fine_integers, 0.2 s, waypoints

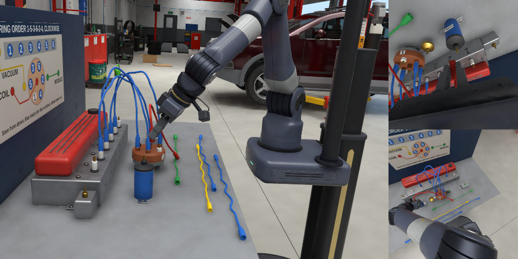R 503 273 1007, 52 -15 -84, 26 96 -1, 14. Base. Camera 456 1227 1293, -6 -96 -27, -100 5 6
50301,27270,100655,3367,25514,-1146,1435,0,0,0

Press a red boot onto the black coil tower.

52021,28269,98845,2236,25253,-796,13,7,4,-1
